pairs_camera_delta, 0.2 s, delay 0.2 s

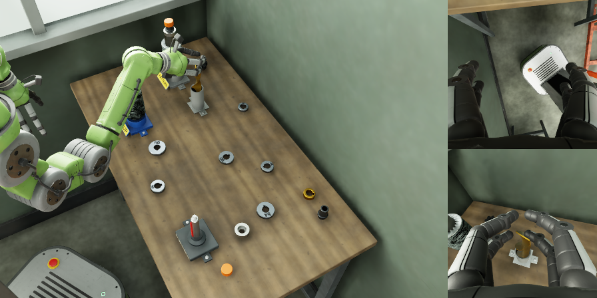R -85 -284 1432, 62 -18 76, 70 56 -44, 8, tips 19 -13 147, 18 11 147, -18 10 147, -18 -24 147. L -590 -94 1393, 22 63 75, 34 67 -66, 126, tips 18 74 147, 18 -74 147, -18 -74 147, -18 74 147. Camera 1934, 0 -62 -79

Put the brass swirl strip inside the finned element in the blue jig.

R: grip=-8 thumb thumb_x=+0 thumb_y=+8 thumb_z=+0 index index_x=+0 index_y=-6 index_z=+0 middle middle_x=+0 middle_y=-6 middle_z=+0 ring ring_x=+0 ring_y=+0 ring_z=+0 | L: position x=+0 y=+0 z=+0
